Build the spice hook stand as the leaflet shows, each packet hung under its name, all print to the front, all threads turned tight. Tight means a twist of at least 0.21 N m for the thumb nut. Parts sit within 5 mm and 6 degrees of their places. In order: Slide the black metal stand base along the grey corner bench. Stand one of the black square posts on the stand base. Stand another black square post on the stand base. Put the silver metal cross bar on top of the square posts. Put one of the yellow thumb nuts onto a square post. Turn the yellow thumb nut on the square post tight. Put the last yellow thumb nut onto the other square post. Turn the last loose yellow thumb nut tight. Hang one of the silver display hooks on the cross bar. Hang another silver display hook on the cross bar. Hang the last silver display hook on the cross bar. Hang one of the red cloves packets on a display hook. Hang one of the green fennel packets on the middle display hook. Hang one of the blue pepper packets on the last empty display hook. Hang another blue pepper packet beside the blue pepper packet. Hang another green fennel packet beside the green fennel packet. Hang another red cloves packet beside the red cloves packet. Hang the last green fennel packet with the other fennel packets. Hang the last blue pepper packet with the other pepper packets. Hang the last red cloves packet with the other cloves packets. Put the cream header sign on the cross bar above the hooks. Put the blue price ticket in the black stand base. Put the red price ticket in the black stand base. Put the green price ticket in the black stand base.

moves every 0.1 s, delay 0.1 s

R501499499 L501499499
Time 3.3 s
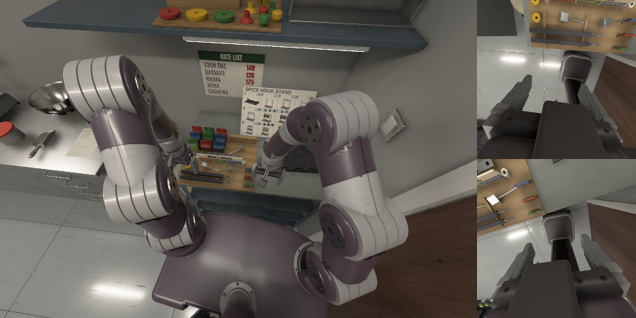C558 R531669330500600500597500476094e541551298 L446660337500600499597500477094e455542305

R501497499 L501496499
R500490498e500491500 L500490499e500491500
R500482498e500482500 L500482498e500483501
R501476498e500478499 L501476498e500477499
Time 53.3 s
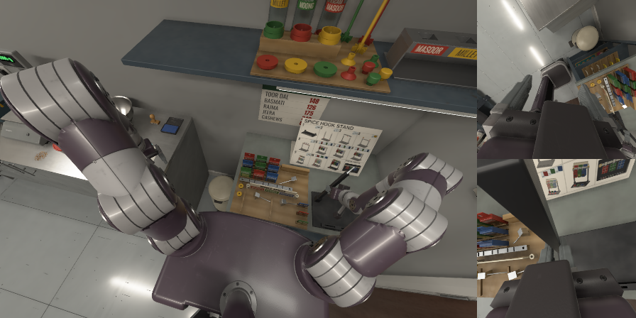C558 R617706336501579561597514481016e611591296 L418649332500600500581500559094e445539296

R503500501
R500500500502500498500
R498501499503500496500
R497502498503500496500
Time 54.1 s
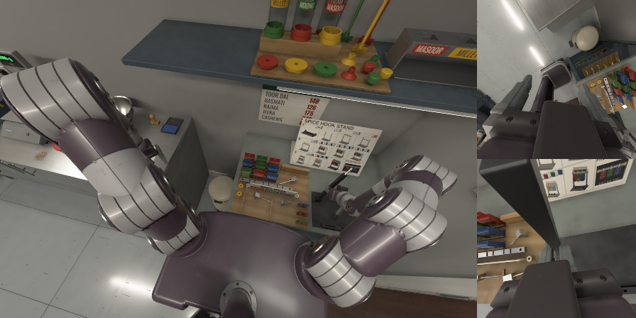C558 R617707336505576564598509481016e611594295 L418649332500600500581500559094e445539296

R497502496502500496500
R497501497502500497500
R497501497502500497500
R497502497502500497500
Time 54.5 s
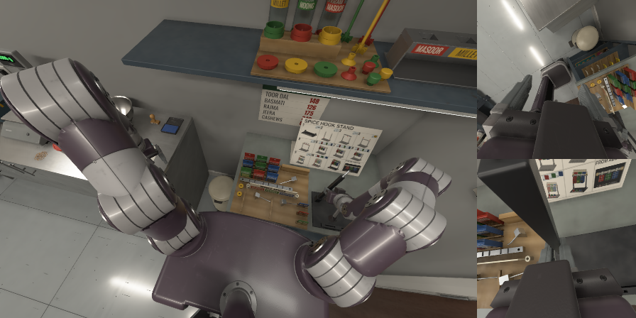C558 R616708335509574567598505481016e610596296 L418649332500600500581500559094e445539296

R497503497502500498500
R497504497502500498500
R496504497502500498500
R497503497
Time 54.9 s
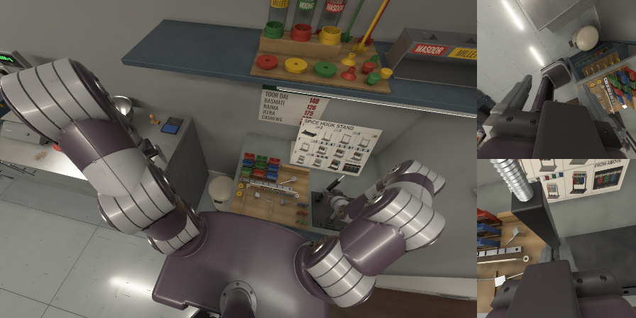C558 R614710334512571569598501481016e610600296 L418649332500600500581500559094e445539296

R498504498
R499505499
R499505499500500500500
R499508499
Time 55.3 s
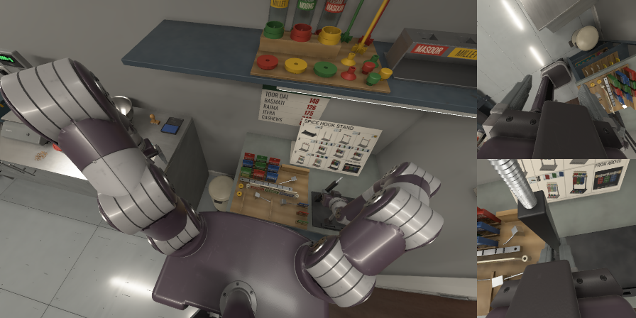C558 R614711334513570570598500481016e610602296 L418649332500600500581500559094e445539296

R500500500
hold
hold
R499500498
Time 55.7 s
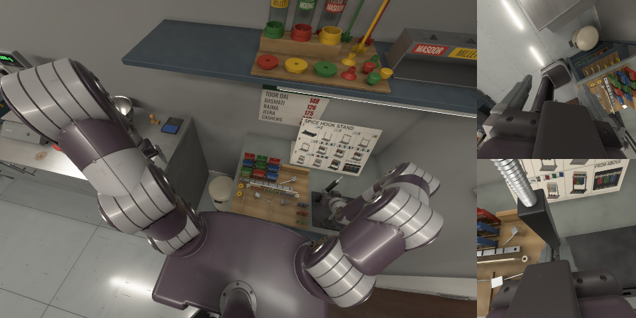C558 R614711334513570570598500481016e610602296 L418649332500600500581500559094e445539296

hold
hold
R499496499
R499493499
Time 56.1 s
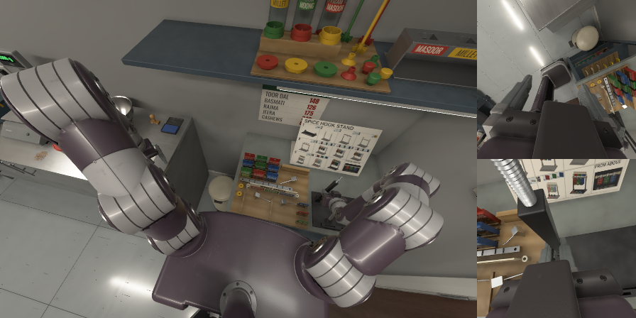C558 R614711334514570570598500481016e610602296 L418649332500600500581500559094e445539296

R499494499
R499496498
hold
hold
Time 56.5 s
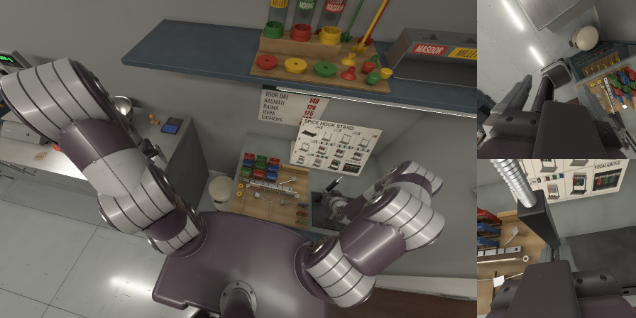C558 R614709333513570570598500481016e609600295 L418649332500600500581500559094e445539296

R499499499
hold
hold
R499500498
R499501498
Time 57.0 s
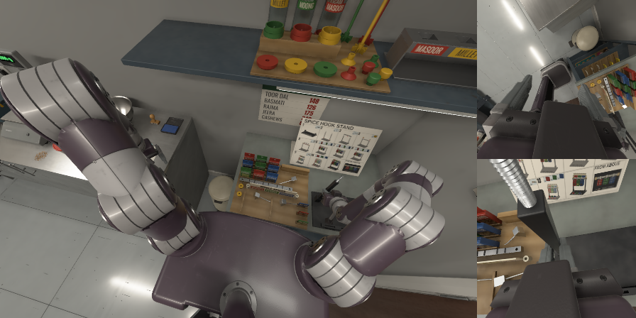C558 R614709333513570570598500481016e609600296 L418649332500600500581500559094e445539296

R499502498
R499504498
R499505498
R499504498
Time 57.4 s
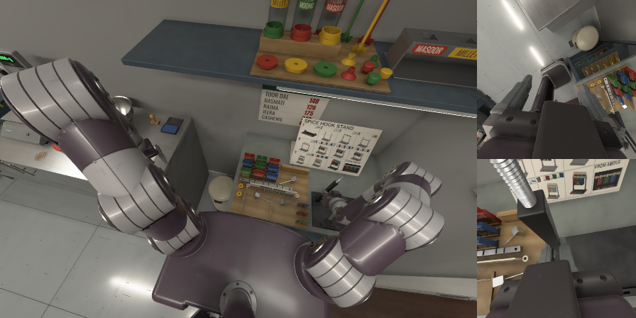C558 R614711333513570570598500481016e610601296 L418649332500600500581500559094e445539296

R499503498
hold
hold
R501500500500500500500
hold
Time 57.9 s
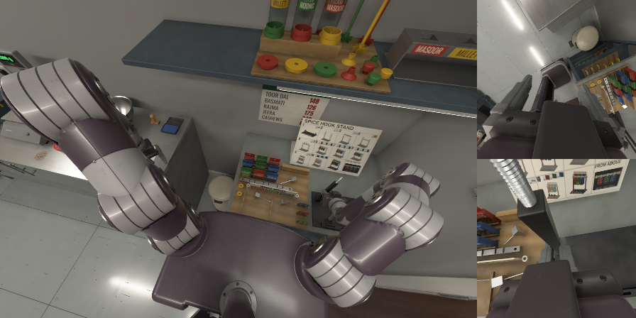C558 R614711333514570570598500481016e610602296 L418649332500600500581500559094e445539296

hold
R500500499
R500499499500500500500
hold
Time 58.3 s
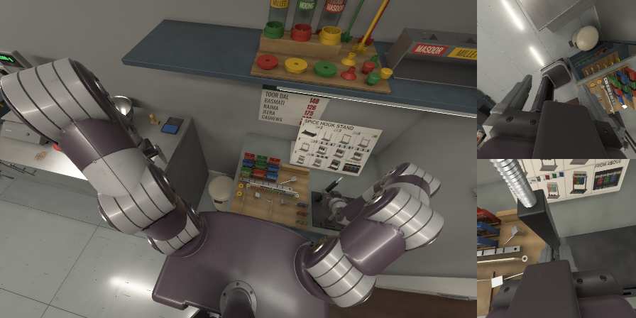C558 R614711333513570570598500481016e610602296 L418649332500600500581500559094e445539296

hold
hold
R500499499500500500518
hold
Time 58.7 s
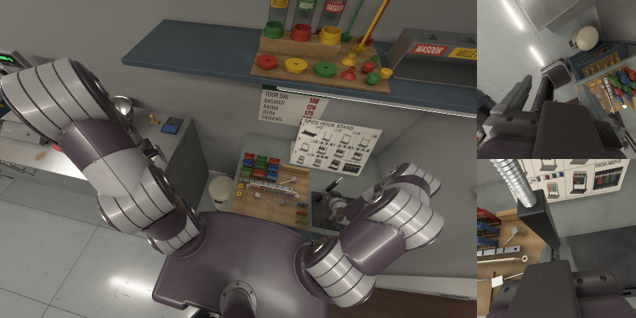C558 R614711333513570570598500481016e610602295 L418649332500600500581500559094e445539296

hold
hold
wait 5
R498496494
R496490486499501500495
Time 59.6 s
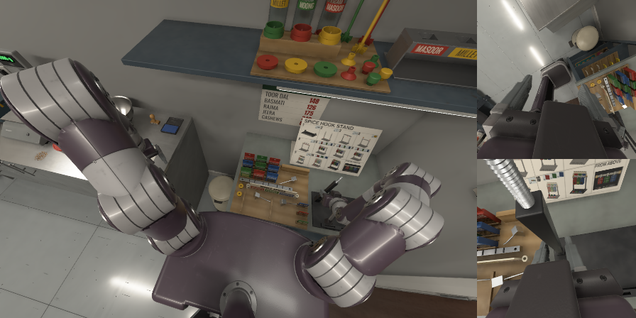C558 R614711333513570570598500481034e610602295 L418649332500600500581500559094e445539296

R494483478496500498500
R491477473492497495500
R490484477486494492500
R491497488481491488500
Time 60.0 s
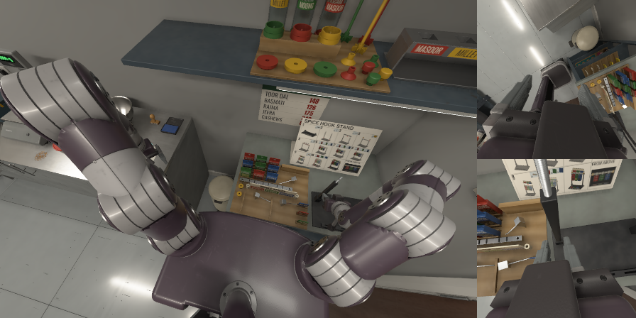C558 R611703324515576564598493484029e609593292 L418649332500600500581500559094e445539296

R490505496478488485500
R488507499476485484500
R484509500477480487500
R478510500479475493500
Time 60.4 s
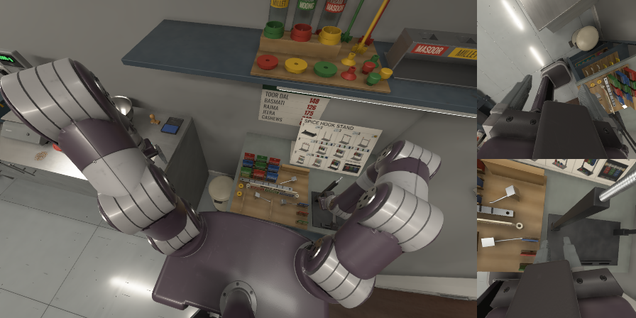C558 R606706322523589540595471510029e598586301 L418649332500600500581500559094e445539296

R474511500480472498500
R473512501482470501500
R470512508483468503500
R466511519485467504500
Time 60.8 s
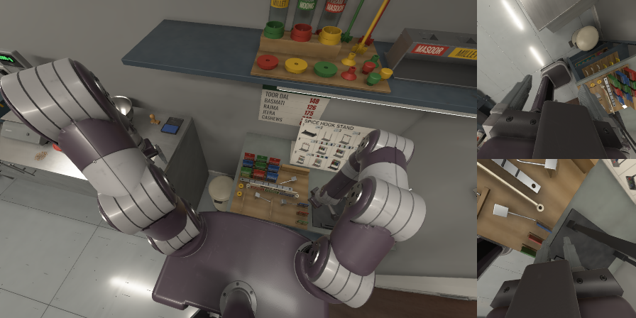C558 R595711323512597521580478556029e588586309 L418649332500600500581500559094e445539296

R463509532487468503500
R462507542490469502500
R463507546492472502500
R465509545493476502500
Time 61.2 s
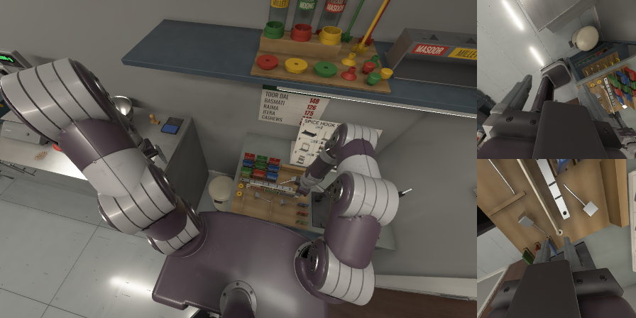C558 R579715338502600505544494590029e576589318 L418649332500600500581500559094e446539295

R473513533495483502500
R486518518498491501500
R495515506
R500507501501499501500
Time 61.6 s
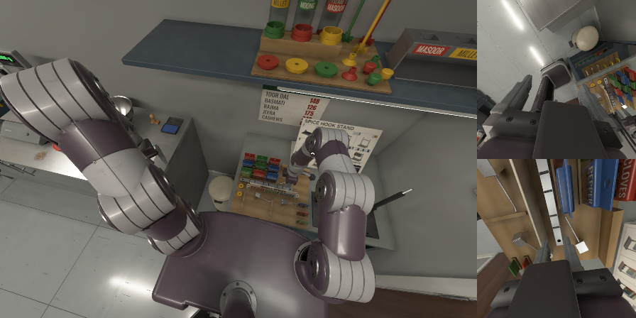C558 R569722350500600498524502597029e566599324 L418649332500600500581500559094e446539295

R501501500
hold
hold
R501500499
hold
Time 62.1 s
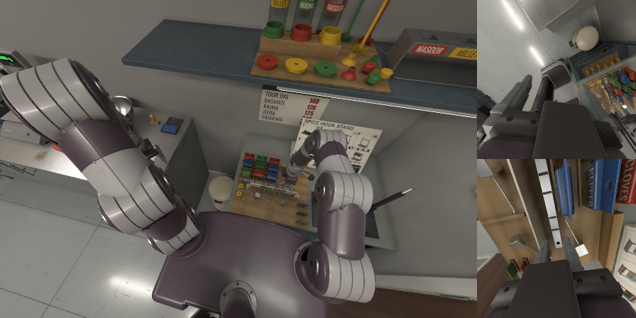C558 R569723350499600499523502597029e566601325 L418649332500600500581500559094e446539295

hold
R502500498
hold
hold
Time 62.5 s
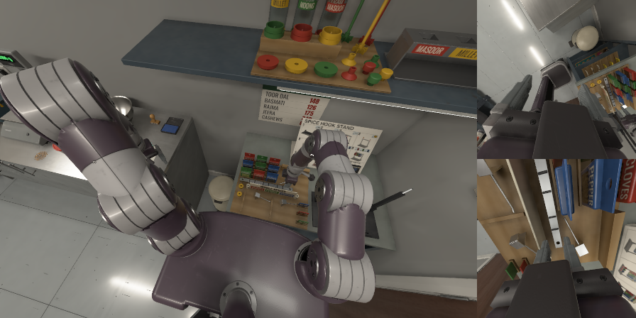C558 R570723350499600499523501597029e566601325 L418649332500600500581500559094e446539295

hold
R499501499501500499500
R498503498502500499500
R499506497
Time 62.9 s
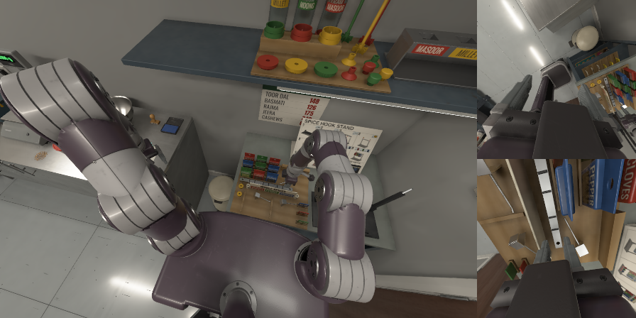C558 R569724350500600499523500597029e566601325 L418649332500600500581500559094e446539295

R500510498
R501516499
R501520500
R501521500
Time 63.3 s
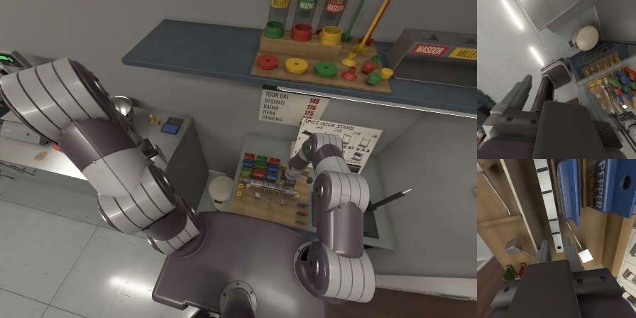C558 R569730350500600500523500597029e565606325 L418649332500600500581500559094e446539296

R500520499
R500518498
R500516499
R501511499
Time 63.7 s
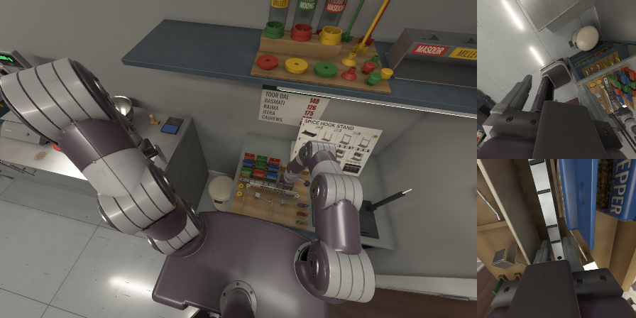C558 R569739350500600500523500597029e565615325 L418649332500600500581500559094e446539295

R501506499501500500471
R501503499
R500501499
hold
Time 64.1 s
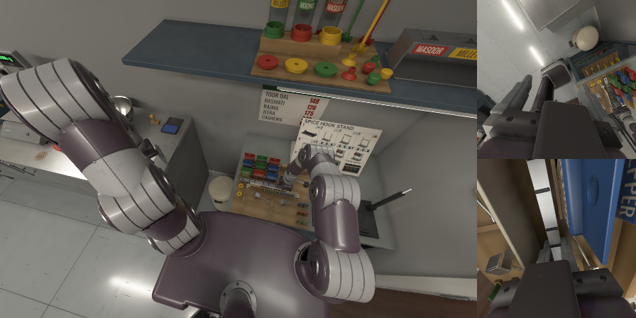C558 R569741350500600501523499597020e566619325 L418649332500600500581500559094e446539296

hold
hold
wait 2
R501499499
R501490499
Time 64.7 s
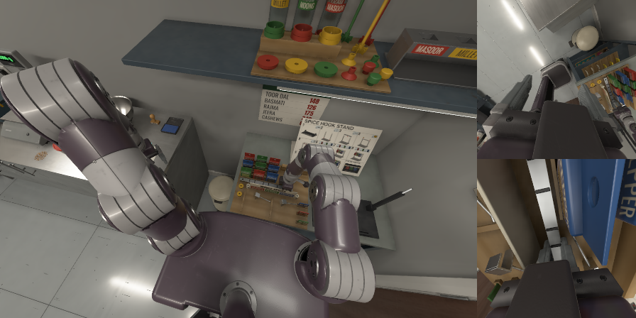C558 R569741350500600501523499597020e566619325 L418649332500600500581500559094e446539296

R500476499
R500458499
R500445498
R503438498499503501500
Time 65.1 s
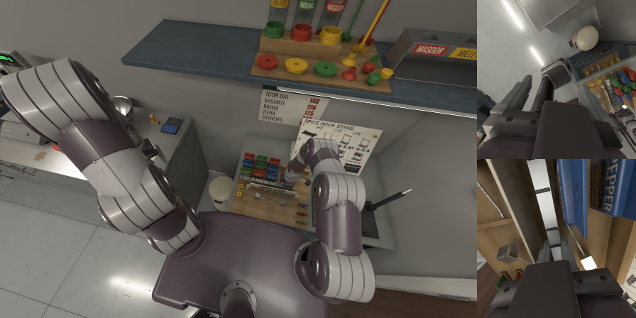C558 R569731350501600501523499597020e565609325 L418649331500600500581500559094e445539295

R507437496499507501500
R516439494499515501500
R524442492499523500500
R529443491499527500500
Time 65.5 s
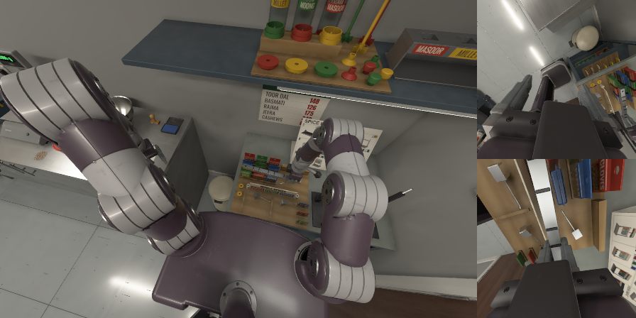C558 R573705349500600501534499594020e568584320 L418649332500600500581500559094e446539295

R531444491499529501500
R532444490499531501500
R532445489500533500500
R533447489500537500500
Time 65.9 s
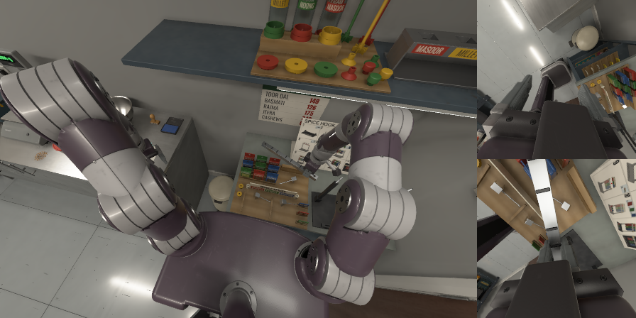C558 R585681345500600501571499571020e574565309 L418649332500600500581500559094e445539295

R532452489500540501500
R529466490500543501500
R525481492500544501500
R521492493500544501500
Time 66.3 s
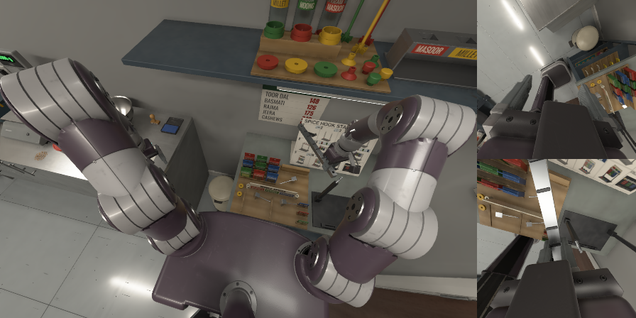C558 R599662341501600501598499518020e578553298 L418649332500600500581500559094e445539296

R519496493500544500500
R518498492500544500500
R518499492501544500500
R518499493501544500500
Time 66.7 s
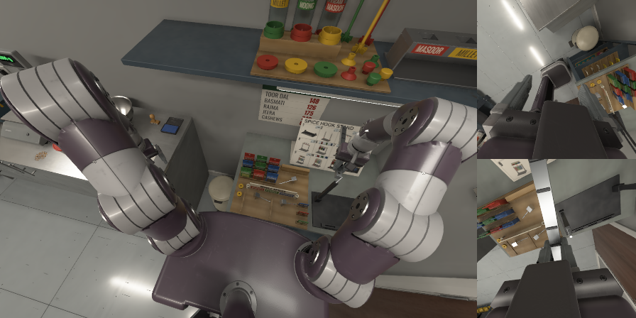C558 R608660338500600499588500452020e582553296 L418649332500600500581500559094e445539295

R518498493501544500500
R518498493501544499500
R518499493501543499500
R517500493501542499500
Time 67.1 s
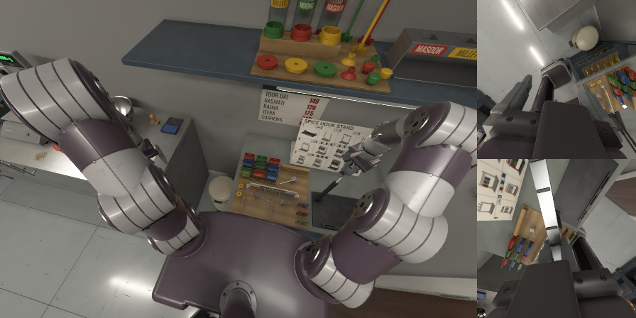C558 R615660335500600500537500407020e587554295 L418649332500600500581500559094e445539296

R515503493500538499500
R510511495500524499500
R504517498501510499500
R500513499
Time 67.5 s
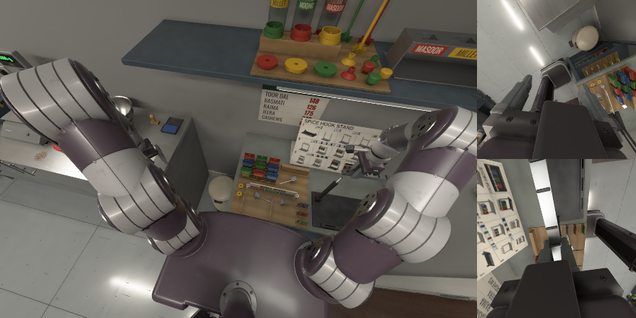C558 R622662333499600500484500401020e591557294 L418649332500600500581500559094e445539296

R499504499500501500500
R499501498
hold
hold
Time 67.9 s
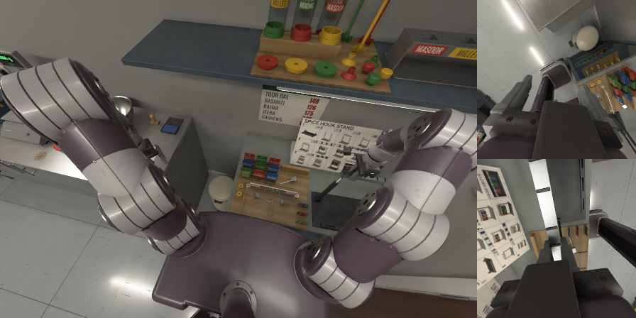C558 R622666333501600500481500402020e592558295 L418649332500600500581500559094e445539296

hold
hold
hold
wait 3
R498499499
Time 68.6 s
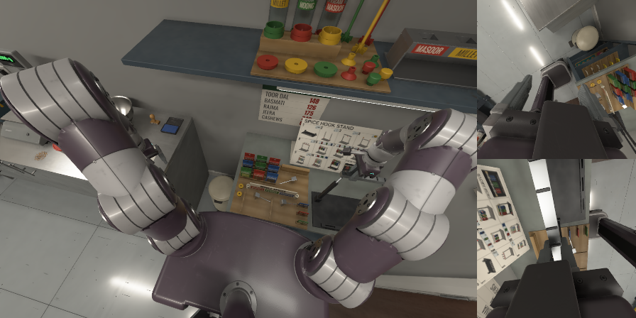C558 R622666333501600500481500402020e592558296 L418649332500600500581500559094e445539296

hold
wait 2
R500500498
R499502496500500500500
R498504495500500499500e501497502 Le500501500
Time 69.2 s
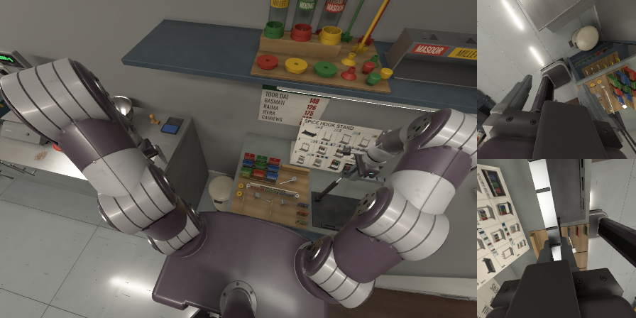C558 R622666333501600500481500402020e591558296 L418649332500600500581500559094e445539296

R498504496501500499500
R499504498
R499504499
R499505499
